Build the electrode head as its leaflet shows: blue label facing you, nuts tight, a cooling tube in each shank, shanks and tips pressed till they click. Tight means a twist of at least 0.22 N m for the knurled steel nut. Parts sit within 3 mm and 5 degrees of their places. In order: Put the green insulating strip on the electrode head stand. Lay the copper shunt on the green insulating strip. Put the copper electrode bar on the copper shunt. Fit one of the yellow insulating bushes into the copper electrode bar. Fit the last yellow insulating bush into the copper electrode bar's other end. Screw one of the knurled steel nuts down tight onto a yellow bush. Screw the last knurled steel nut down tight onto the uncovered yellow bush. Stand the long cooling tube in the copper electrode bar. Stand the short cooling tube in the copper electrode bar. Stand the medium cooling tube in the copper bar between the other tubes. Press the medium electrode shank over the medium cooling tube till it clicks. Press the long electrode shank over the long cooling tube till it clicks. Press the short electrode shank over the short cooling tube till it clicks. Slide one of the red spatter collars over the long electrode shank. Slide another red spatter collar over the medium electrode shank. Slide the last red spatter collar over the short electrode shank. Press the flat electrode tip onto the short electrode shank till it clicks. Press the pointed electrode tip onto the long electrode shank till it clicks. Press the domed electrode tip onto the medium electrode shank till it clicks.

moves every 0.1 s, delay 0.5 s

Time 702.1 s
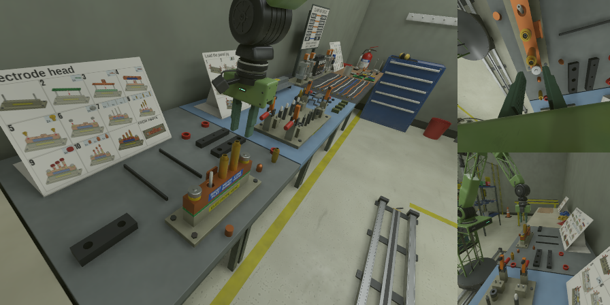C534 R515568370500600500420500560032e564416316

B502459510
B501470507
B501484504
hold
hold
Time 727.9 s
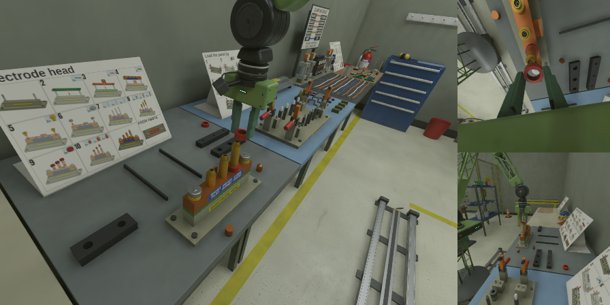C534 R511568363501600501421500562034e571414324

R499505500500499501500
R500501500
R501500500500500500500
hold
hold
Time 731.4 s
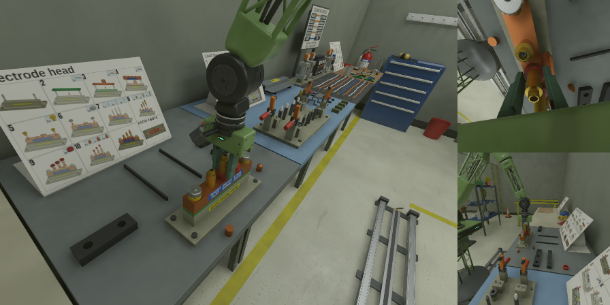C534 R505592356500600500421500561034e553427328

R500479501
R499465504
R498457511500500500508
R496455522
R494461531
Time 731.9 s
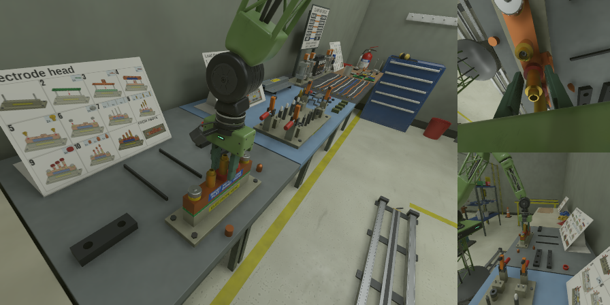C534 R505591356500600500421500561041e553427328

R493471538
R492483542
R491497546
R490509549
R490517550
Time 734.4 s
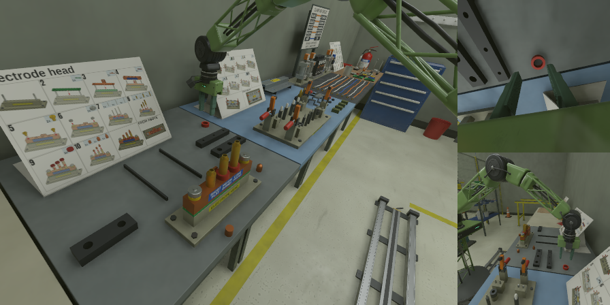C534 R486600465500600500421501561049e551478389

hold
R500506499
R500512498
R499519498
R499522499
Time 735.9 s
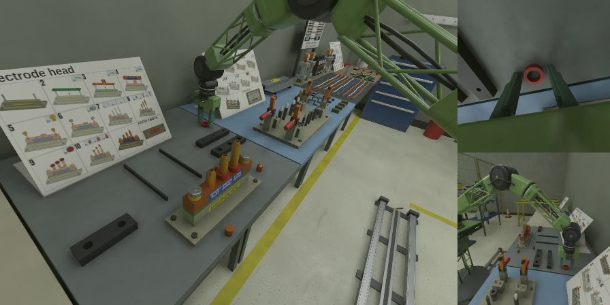C534 R486614466500600500421500561049e548487393

R500493498
R501487494
R502484484
R503485473
R505484462
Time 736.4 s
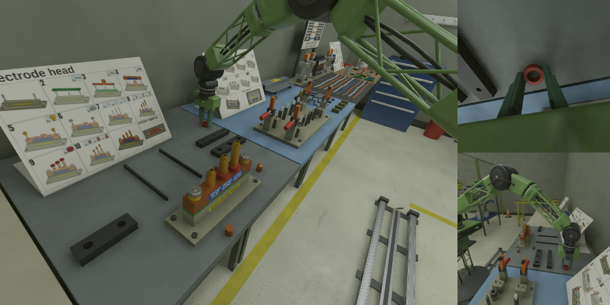C534 R486614466500600500421500561034e548487392

R506483454
R506482449
R506483448
R507483449
R506483449
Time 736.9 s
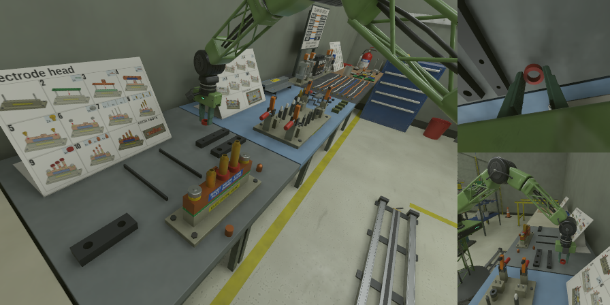C534 R487608457500600501421500561034e549479388

R506483449
R506483448
R507483449
R506483449
R506483449
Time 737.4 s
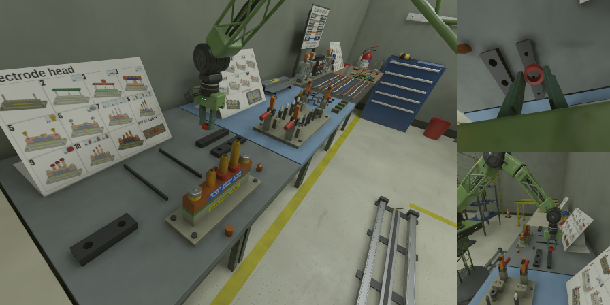C534 R490598427500600501421499561034e550455368

R506483449
R507483449
R506483449
R506483448
R506483449
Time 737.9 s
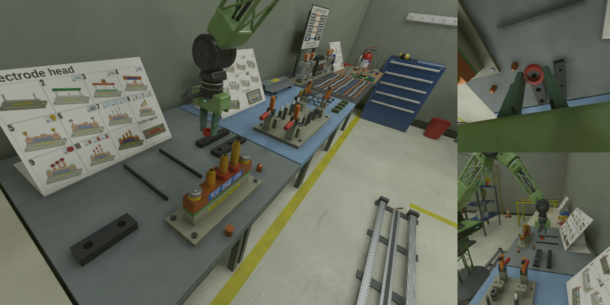C534 R492589399500600501421499561034e553439351

R506483450
R506484450
R506487454
R505491461
R503502472
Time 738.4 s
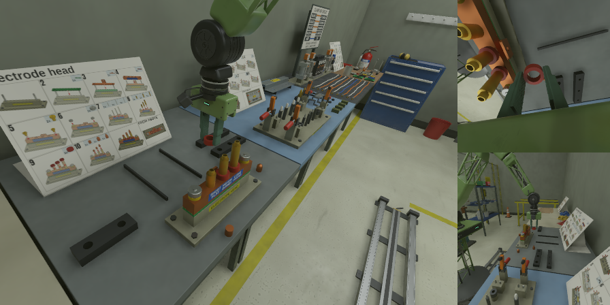C534 R495580374500600501421499561034e556429336

R502512481
R501516491
R501513496
R500507499
hold
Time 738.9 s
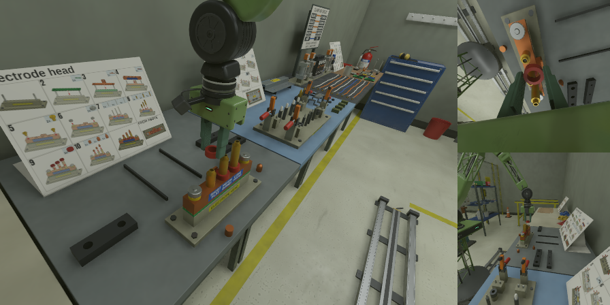C534 R498574349500600501421500561034e560419318

hold
hold
R500506500
R500511500
R499510501
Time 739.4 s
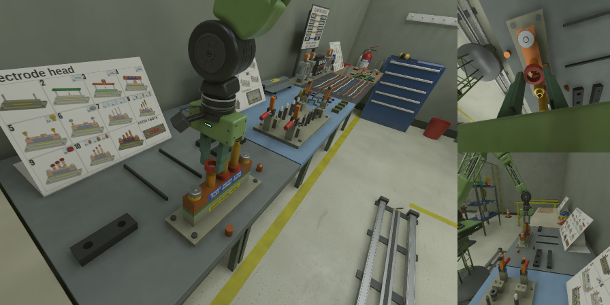C534 R498580347500600500421500561034e556421318

R500506500
R500504500
R500504500
hold
hold
R500500500
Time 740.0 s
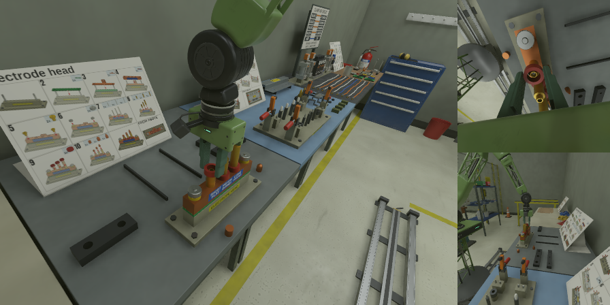C534 R498583347500600500421500561034e554423319

hold
R500501500
R500507500
R500513500
R500516500
R500515500
R500511500
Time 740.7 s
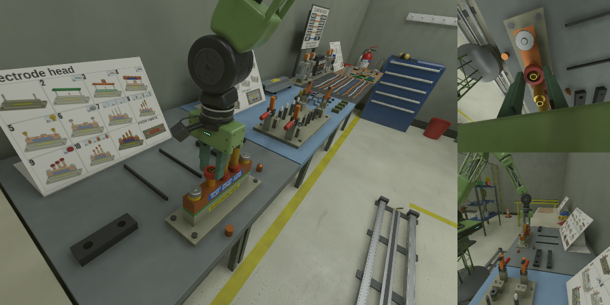C534 R498585347500600500421500561034e553424320

R500507500
hold
hold
R500501500500500500510
R499501500500500500507
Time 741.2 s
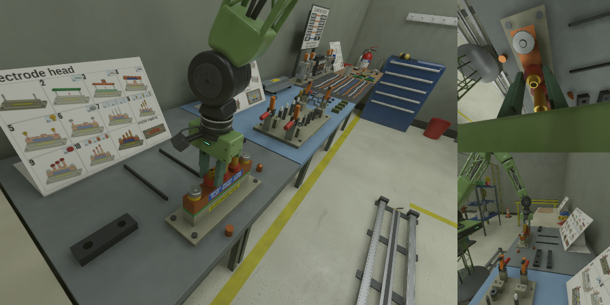C534 R498591347500600500421500561034e549427322

hold
R500500500
R501498500
R500492500
R500483500
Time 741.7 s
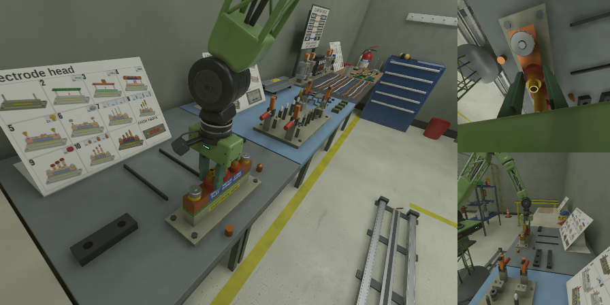C534 R498592347500600500421500561034e549428322

R500471500
R501464500
R502469498
R503480496500498500493
R503491496500494500500
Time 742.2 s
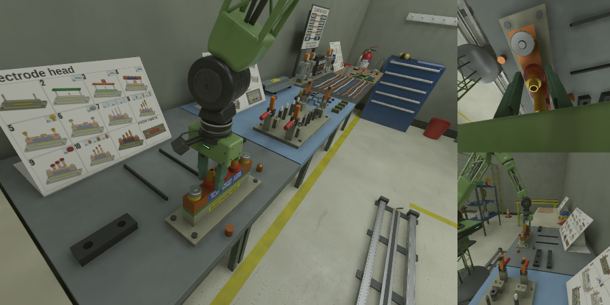C534 R498591347500600500421500561041e549428322

R503497496500489500500
R504502496500485500500
R504504495500482500500
R505505494500481500500
R506507493500481500500
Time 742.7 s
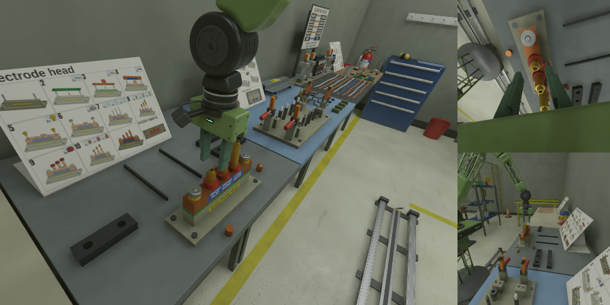C534 R499577346500600500420500560039e559419317

R507509493500481500500
R507510493500482499500
R506510493500482499500
R506510493500481500500
R507509493499481500500
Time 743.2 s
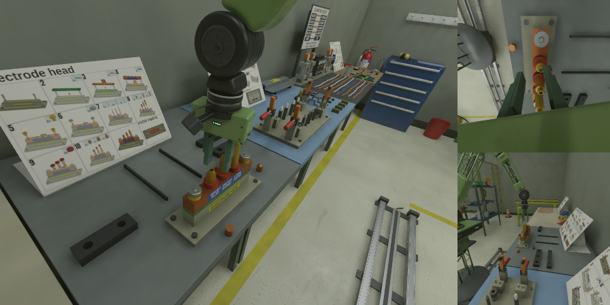C534 R501578343500600500405500532034e559418315

R507509492499482500500
R506509492500482500500
R506509492500481500500
R506510493500481500500
R506510494500482500500
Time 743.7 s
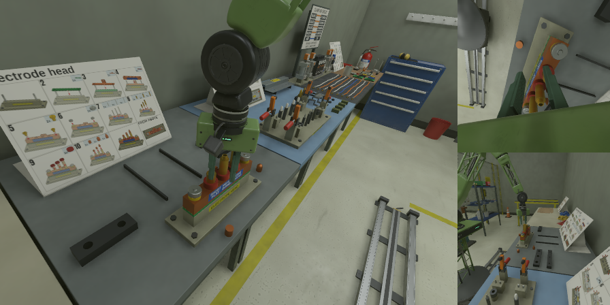C534 R504582340500600500400500501034e557419315

R507510494500482500500
R506511494500481500500
R505511495500481500500
R504513495500483500500
R504521495500489500500
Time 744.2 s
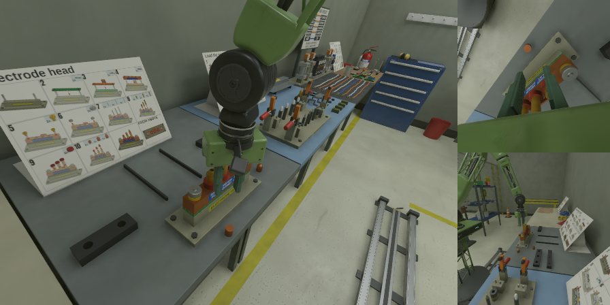C534 R507587335500600500406500467034e555421315

R504528495500494500500
R503525497
R502517498
R500508499
hold
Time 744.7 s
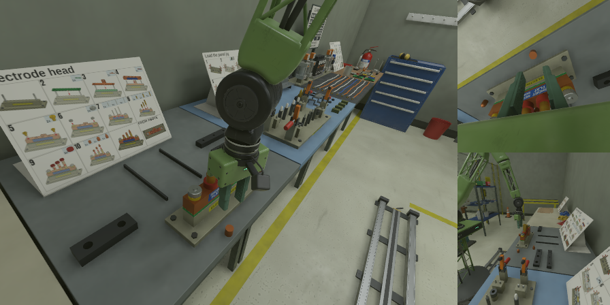C534 R510593332500600500422500437034e551424315

hold
hold
R500506500
R499512499
R499519499
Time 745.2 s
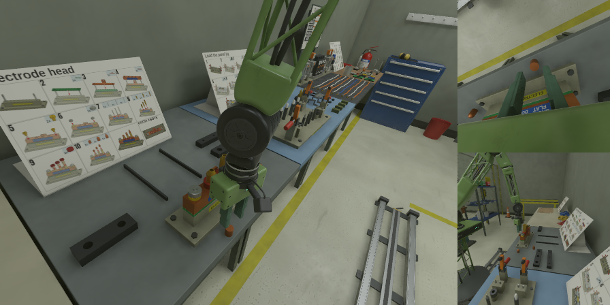C534 R511604331500600500426500433034e543431317

R500523499
R500519500
R499513500
R500507500
R500504500
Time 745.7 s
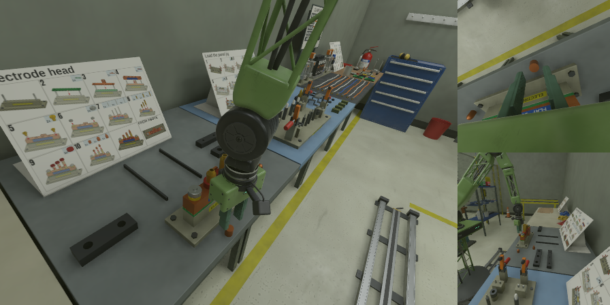C534 R511607331500600500426500433034e540434319

hold
R500500500
R500500500500500500466
hold
R500500500
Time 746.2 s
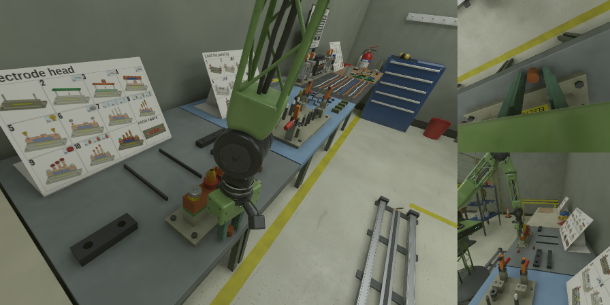C534 R511615330500600500426500433034e535439320

hold
hold
hold
R500496500
R499488501
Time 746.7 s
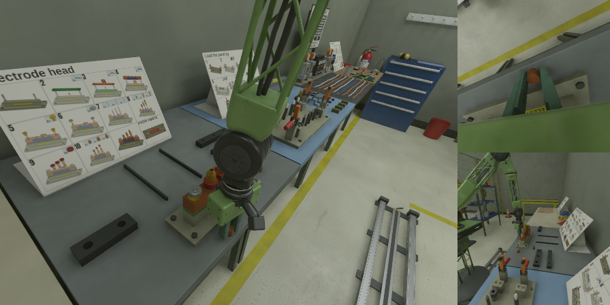C534 R511615330500600500426500433020e535439321

R498478502500503500500
R496472505500509500500
R495471507500514500500
R493472509500517500500
R492474510500518500500
R491475510500519500500
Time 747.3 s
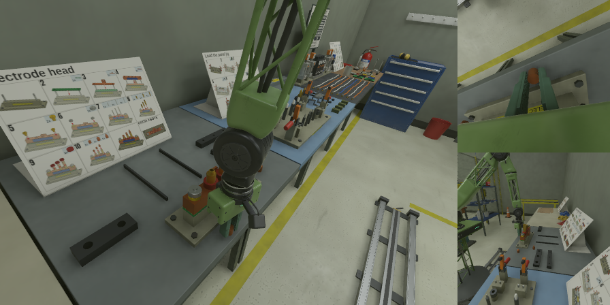C534 R511612331500600500426500433019e539436319

R491475510500520500500
R491474511500519500500
R492475511500519500500
R491475510500519500500
R491475509500519500500
